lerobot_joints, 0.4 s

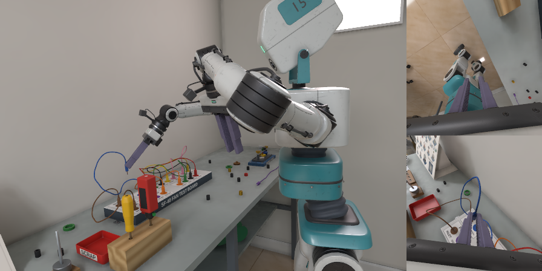R joints 94 9 -95 59 84 -47 24, 709 53 1044, 55 41 -73, 53 -84 -8, 11. L joints 127 68 -91 126 137 -99 121, 256 215 1149, -18 -24 -95, 81 -59 0, 24. Torso joints 391. Base. Camera 115 989 1324, 28 -94 -17, -96 -28 -6
{"right_j1.pos": 94.4, "right_j2.pos": 8.8, "right_j3.pos": -94.8, "right_j4.pos": 58.6, "right_j5.pos": 84.2, "right_j6.pos": -46.7, "right_j7.pos": 23.9, "right_grip.pos": 9, "left_j1.pos": 126.8, "left_j2.pos": 68.1, "left_j3.pos": -91.1, "left_j4.pos": 126.2, "left_j5.pos": 137.2, "left_j6.pos": -99.2, "left_j7.pos": 120.7, "left_grip.pos": 19, "t1.pos": 390.7, "forward.pos": 0.0, "left.pos": 0.0, "turn_left.pos": 0.0}

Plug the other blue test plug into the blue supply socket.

{"right_j1.pos": 86.8, "right_j2.pos": 7.4, "right_j3.pos": -101.0, "right_j4.pos": 55.4, "right_j5.pos": 78.1, "right_j6.pos": -35.6, "right_j7.pos": 22.1, "right_grip.pos": 0, "left_j1.pos": 126.7, "left_j2.pos": 68.2, "left_j3.pos": -91.2, "left_j4.pos": 126.3, "left_j5.pos": 137.1, "left_j6.pos": -99.1, "left_j7.pos": 120.7, "left_grip.pos": 19, "t1.pos": 391.3, "forward.pos": 0.0, "left.pos": 0.0, "turn_left.pos": 0.0}
